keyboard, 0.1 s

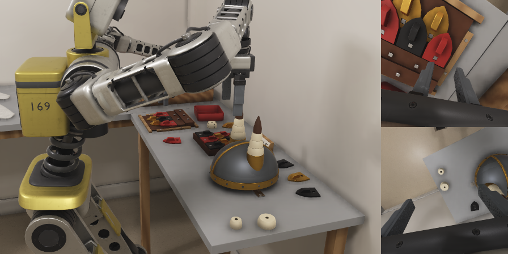R 104 317 967, 0 100 0, -13 0 99, 110. L -105 584 1770, -1 100 -1, -56 1 83, 36. Base. Camera 651, 1 37 93, 100 -2 0

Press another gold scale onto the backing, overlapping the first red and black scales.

L> d2 w7 q3
